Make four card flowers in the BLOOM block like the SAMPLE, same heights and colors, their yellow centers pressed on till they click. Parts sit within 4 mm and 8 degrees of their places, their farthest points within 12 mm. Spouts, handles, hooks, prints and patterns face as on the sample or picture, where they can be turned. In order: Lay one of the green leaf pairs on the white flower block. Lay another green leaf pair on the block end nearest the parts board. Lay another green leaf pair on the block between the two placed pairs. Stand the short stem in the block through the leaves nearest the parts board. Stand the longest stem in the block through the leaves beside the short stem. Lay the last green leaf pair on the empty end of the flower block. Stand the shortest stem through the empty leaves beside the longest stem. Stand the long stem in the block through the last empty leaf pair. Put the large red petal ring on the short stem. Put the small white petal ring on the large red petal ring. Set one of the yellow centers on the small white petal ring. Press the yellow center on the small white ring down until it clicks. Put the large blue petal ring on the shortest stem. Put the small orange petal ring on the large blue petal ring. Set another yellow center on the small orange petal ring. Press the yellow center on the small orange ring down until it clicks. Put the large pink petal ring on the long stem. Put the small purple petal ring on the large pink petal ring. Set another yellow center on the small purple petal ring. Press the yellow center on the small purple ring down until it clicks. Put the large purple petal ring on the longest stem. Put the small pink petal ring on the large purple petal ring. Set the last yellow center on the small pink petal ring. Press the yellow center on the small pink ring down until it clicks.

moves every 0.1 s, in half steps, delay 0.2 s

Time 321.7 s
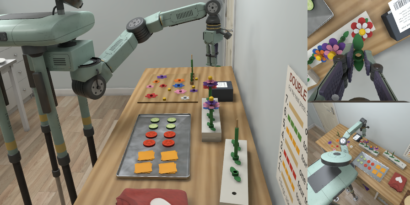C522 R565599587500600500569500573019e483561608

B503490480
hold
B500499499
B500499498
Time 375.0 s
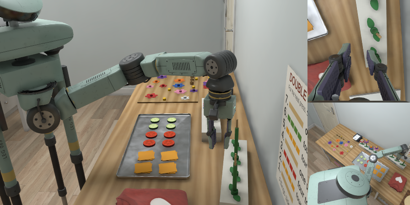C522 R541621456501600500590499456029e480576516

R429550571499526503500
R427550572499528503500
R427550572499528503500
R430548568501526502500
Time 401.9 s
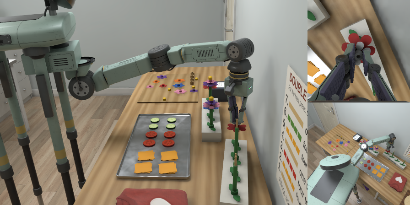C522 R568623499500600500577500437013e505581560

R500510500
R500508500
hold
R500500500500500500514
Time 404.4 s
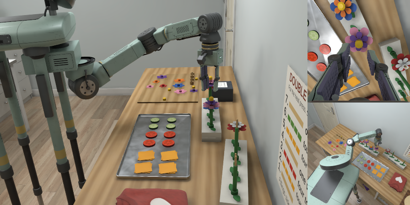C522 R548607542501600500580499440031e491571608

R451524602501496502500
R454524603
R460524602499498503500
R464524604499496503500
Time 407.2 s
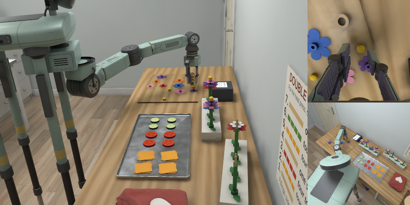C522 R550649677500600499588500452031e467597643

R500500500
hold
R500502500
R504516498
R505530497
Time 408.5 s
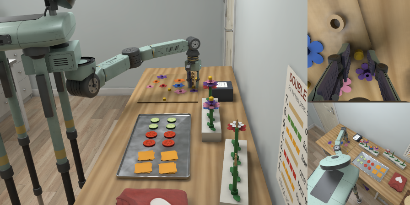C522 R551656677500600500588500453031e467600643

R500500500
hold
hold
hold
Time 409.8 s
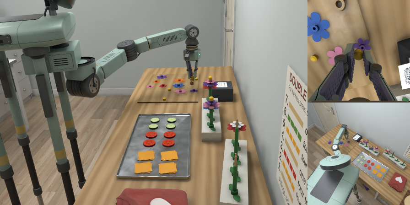C522 R548637667501600501588500453016e461590645

R471476388
R473478392
R473478392
R472478390
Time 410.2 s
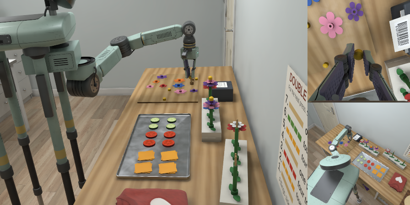C522 R542628641501600501588500453016e453585648

R472478390
R472476390
R473476387
R478478389
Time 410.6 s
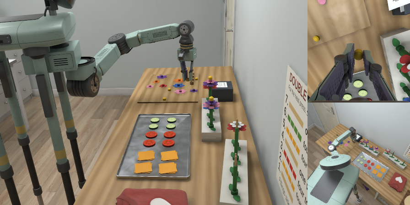C522 R536623618501600501588500453016e453581647

R487478389
R495476387
R506476385
R517476388
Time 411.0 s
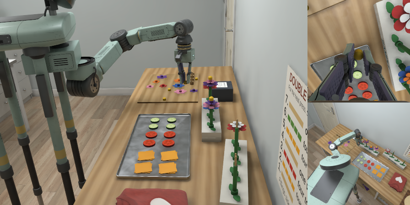C522 R532619594500600500588500453016e460576642

R529476391
R537476393
R543476395
R547478399
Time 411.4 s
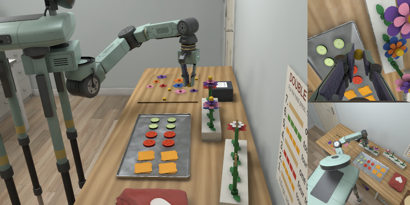C522 R535614574500600500588500453016e470572633

R549478398
R549476398
R548478401
R549478398
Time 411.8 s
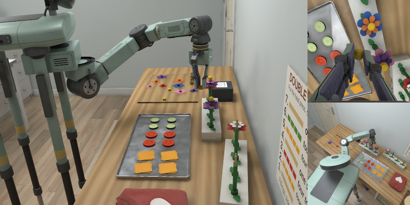C522 R546608549499600500588501453016e488568610

R548478401
R548480401
R547488399
R547504402
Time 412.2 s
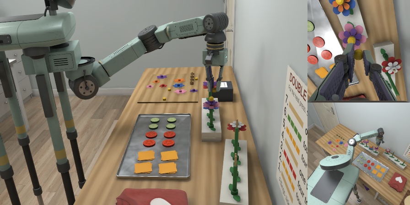C522 R557603527499600500588501453016e498567586

R542536413
R534564433
R523570462
R512558484
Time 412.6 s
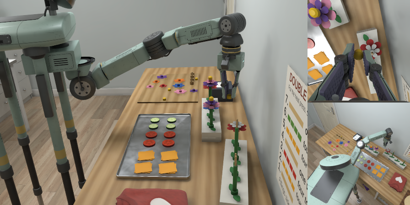C522 R565607507499600500588501453016e502572564

R504534500
hold
R501502502
hold
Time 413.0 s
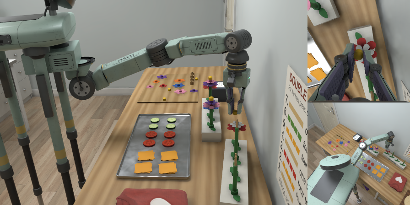C522 R567617504500600500588500453016e503576565

hold
hold
R501502486
R503506471
R502512470
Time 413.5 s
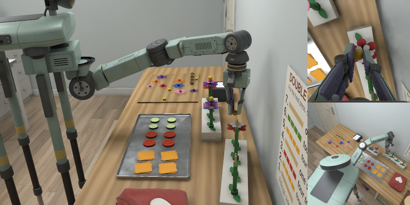C522 R568617504500600500588500453016e503576564

R503514480
R502512492
R501510497
R500512500
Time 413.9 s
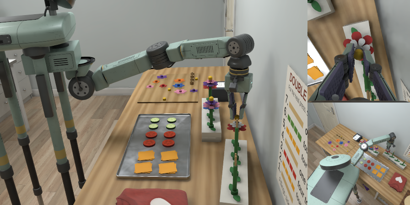C522 R568619498500600500588500453016e503577559

R500514500
R500510500
R500504500
hold
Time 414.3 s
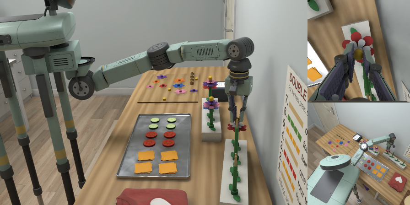C522 R568622498500600500588500453016e504578559

hold
R500502500501502502510
R500502500501502502509
R500502500500500500500
hold
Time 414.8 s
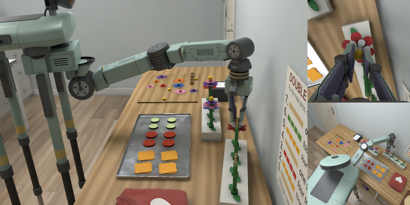C522 R568622498499600500588501452020e504579559

hold
hold
R500496500
R500488500
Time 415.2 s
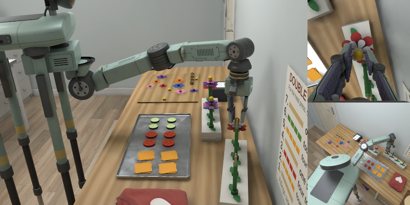C522 R568622498500600500588500452025e504579559

R498484501
R495484503
R495490503
hold
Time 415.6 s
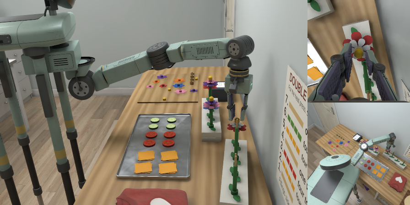C522 R568619499500600500588500452025e503577559

hold
R500500500500500500475
hold
hold
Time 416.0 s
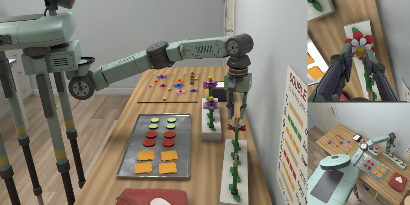C522 R567619499500600500588500452024e503577560

hold
hold
hold
hold
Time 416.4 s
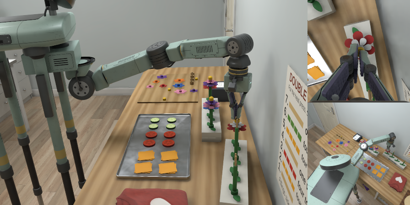C522 R567619499500600500588500452000e503577560

R500506500
R500514500
R500518500
R500518500
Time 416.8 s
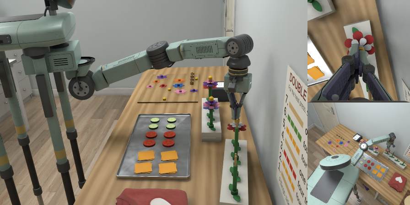C522 R567620499500600500588500452000e504577560

R500524500
R501528502
R503528501
hold
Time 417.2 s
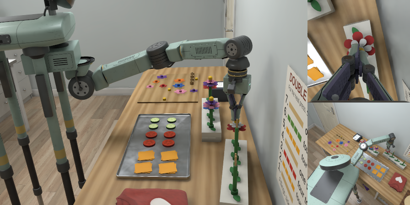C522 R567620499501600499588499452000e504578561

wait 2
R501496502
R500462504
R493426520
R481406545500500500529
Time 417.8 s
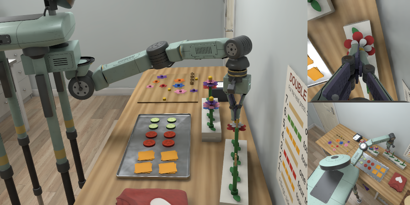C522 R567619499500600500588500452000e503577560

R471432575
R463468595500498500500
R460498606
R458512607
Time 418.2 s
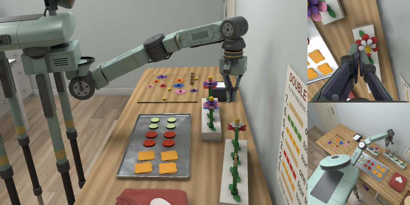C522 R564605508500600500588500452004e501570568

R457520610501498502500
R458522607
R458522607e455500602
R459522604499498503500
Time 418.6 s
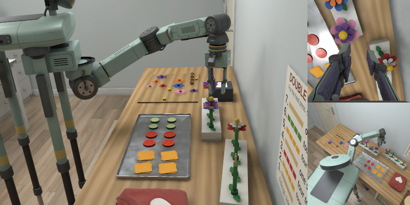C522 R555606530501600500589499454029e495568595

R458522607
R458522607
R459520604
R460520606501498502500
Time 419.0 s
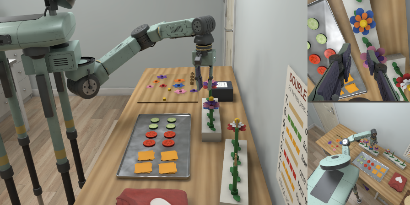C522 R546610553501600500589499455029e484569617

R462522610
R465522608501498502500
R472522607
R475520609
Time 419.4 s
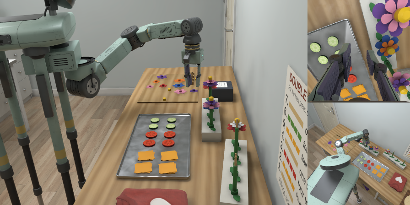C522 R536615579501600500590499456029e466574637

R481522615501498502500
R485522615
R492522614
R495520612
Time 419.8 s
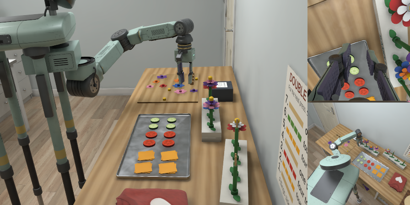C522 R532619599500600500590500456029e456578645

R499518610500498500500
R499520615
R499522615503498501500
R499522615503498501500
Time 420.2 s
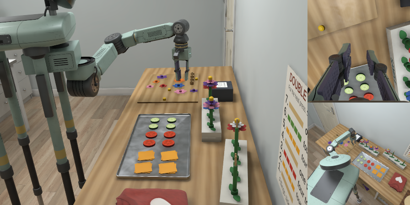C522 R530624627500600499590500457029e445584651

R499520610502498499500
R498520613
R499520615502498499500
R499522610
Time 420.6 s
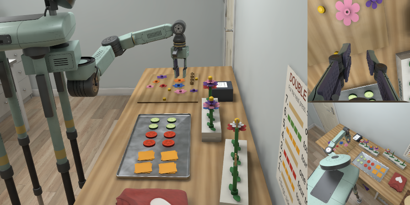C522 R530628648499600499591500458029e442587653

R499528610
R499534607502498499500
R500552596
R502566574
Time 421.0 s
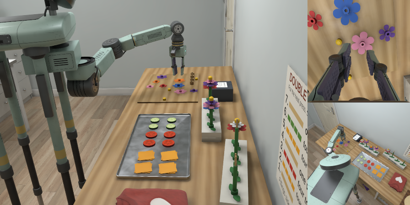C522 R529634676500600499591500459029e444590653

R502570549
R503558521
R505532504
hold
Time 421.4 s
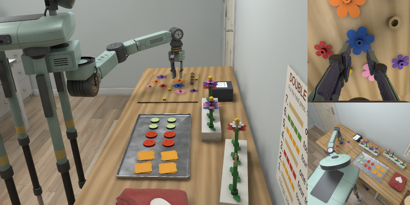C522 R529647689500600499592500460029e447597653

hold
hold
R500500500
hold
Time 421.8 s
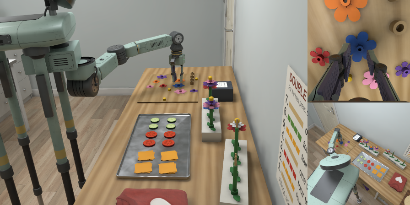C522 R529650690500600500592500460029e447598653

R500502500
R503516501
R504530500
R504532500
R502526499
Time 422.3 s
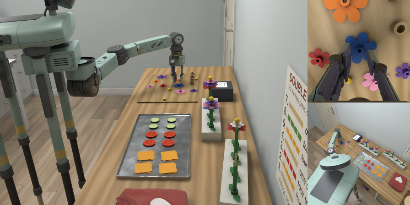C522 R529652690500600500592500460029e447598653

R500516500
hold
hold
R500502500500500500490
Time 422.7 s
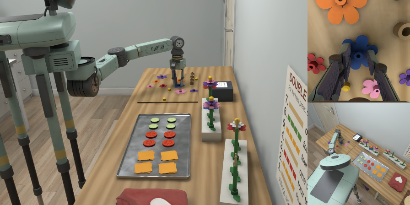C522 R530656690500600500592500460029e447601653

R500502500500500500480
hold
hold
hold
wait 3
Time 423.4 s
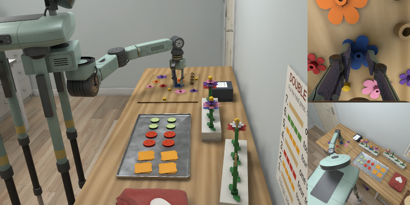C522 R530656690500600500592500460023e447601653

hold
hold
hold
hold
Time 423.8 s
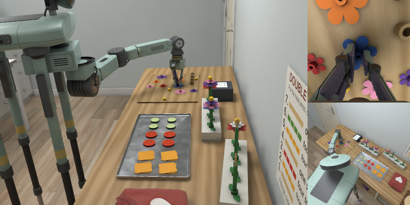C522 R530656690500600500592500460013e447601653

R507476483
R515452465
R524440439
R530442417500502500500
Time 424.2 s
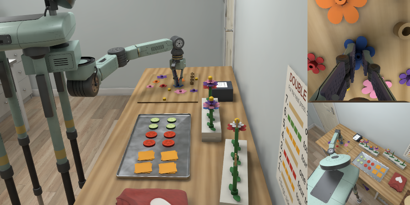C522 R531653687500600500592500460011e447598653

R536444407
R536448407498502501500
R536450407498502501500
R539450404500504500500
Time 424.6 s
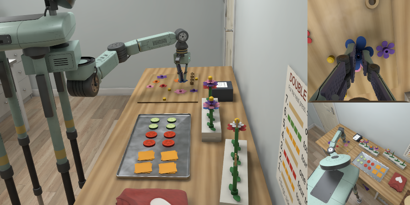C522 R537641670500600501591500459011e450592651

R537450405
R536450403498502501500
R535450406498502501500
R537450405
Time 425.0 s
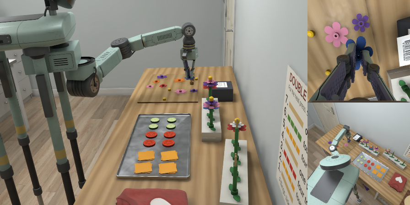C522 R544631652500600501590500457010e456588648

R536450407500502500500
R537450405500504500500
R537450405
R537450405
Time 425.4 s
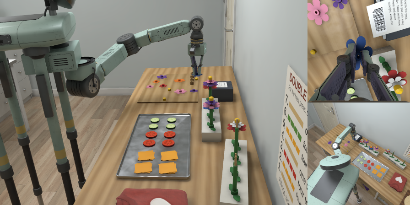C522 R552621632500600500590500456010e465582641

R537450405497502499500
R537450405499504498500
R534452408
R534452413500502500500
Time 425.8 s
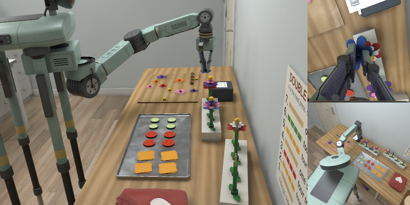C522 R561608609500600500589500454010e479574627

R528462430
R519474451
R509488475
hold
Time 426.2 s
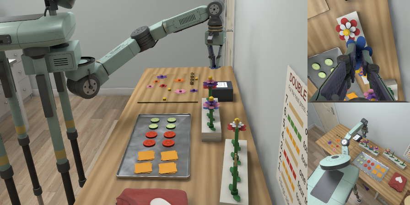C522 R567600593500600500588500453010e486571616

hold
hold
B500500496
B500498487
